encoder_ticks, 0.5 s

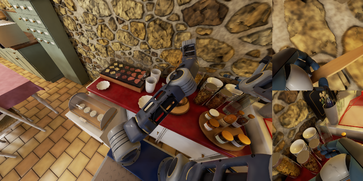R joints 11 -7 -5 123 12 10 79, 668 -238 464, 80 43 -43, 26 -88 -39, 81, tips 13 -10 103, 18 89 104, 3 90 105, -11 90 102. L joints -32 58 -61 48 70 23 -95, 1001 35 448, 70 56 -44, -64 76 -6, 10, tips 14 -22 91, 15 -54 92, 5 -37 57, -8 -35 51. Torso joints 508. Camera 132 36 768, 60 31 -74, 46 -89 0
2175,1963,1986,3445,2189,2162,2948,81,13,-10,103,18,89,104,3,90,105,-11,90,102,1688,2704,1359,2589,2846,2315,972,10,14,-22,91,15,-54,92,5,-37,57,-8,-35,51,508

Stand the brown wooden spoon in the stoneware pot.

2175,1963,1986,3445,2189,2162,2947,81,13,-10,103,18,89,104,3,90,105,-11,90,102,1711,2808,1354,2521,2888,2256,993,7,13,-24,90,16,-50,91,5,-37,56,-8,-35,49,508
